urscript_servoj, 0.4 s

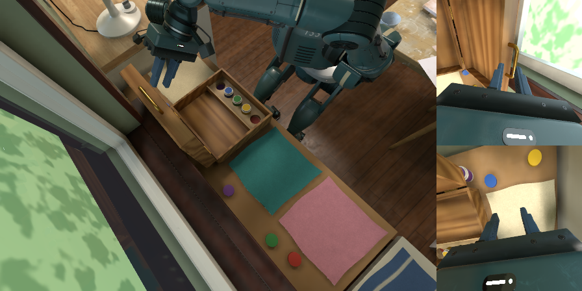R joints 128 64 -121 109 -84 77 -139, 470 -320 156, 25 0 -97, 2 -100 1, 46. L joints 142 -4 -117 61 -68 71 -37, 569 -47 406, 68 0 -73, 73 -11 67, 24. Torso joints 263. Base. Camera 635 324 829, -14 -33 -93, -77 63 -10
servoj([2.2290, 1.1124, -2.1200, 1.9033, -1.4630, 1.3454, -2.4303]) # right
rq_move(148) # right
servoj([2.4772, -0.0682, -2.0416, 1.0696, -1.1784, 1.2360, -0.6511]) # left
rq_move(200) # left
set_torso([0.263])
set_base([0.000, 0.000, 0.0000])

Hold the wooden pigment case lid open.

servoj([2.4525, -0.1126, -2.0648, 0.9901, -1.1956, 1.2218, -0.5707]) # left
set_base([0.000, 0.000, 0.0001])
